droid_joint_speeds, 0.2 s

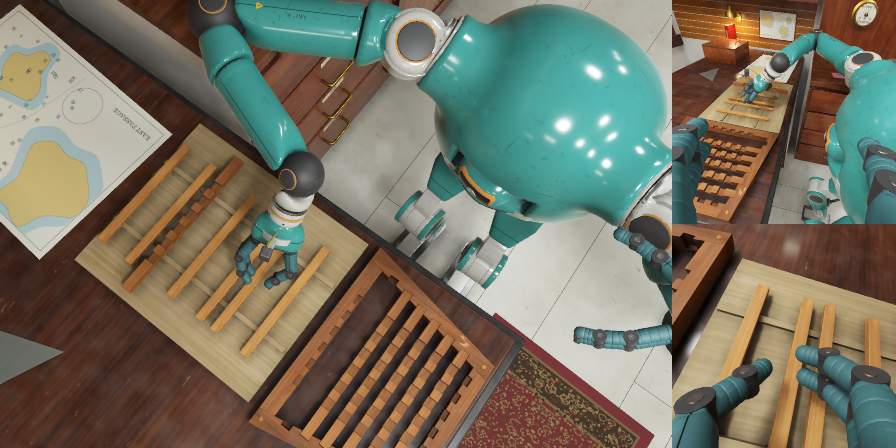R joints 95 86 -68 136 -130 70 -29, 527 -214 858, 63 7 -77, 32 -93 18, 20, tips 0 -19 146, 12 18 147, -12 19 147. L joints 49 66 55 136 -42 87 -84, 267 204 1128, 19 -91 -38, -98 -21 3, 126, tips 0 75 145, 12 -74 147, -12 -74 147. Torso joints 359. Base. Camera 601 21 1836, -23 -19 -95, -64 77 0

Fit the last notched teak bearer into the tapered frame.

[-0.29, 0.76, 0.07, -0.12, 0.27, -0.78, -0.54, 0.84, 0.000, 0.000, 0.000, 0.000, 0.000, 0.000, 0.000, 0.000, 0.000, 0.00, 0.00, 0.00, 0.00, 0.00, 0.00, 0.00, 0.00, 0.000, 0.000, 0.000, 0.000, 0.000, 0.000, 0.000, 0.000, 0.000, 0.000, 0.000, 0.000, 0.00]
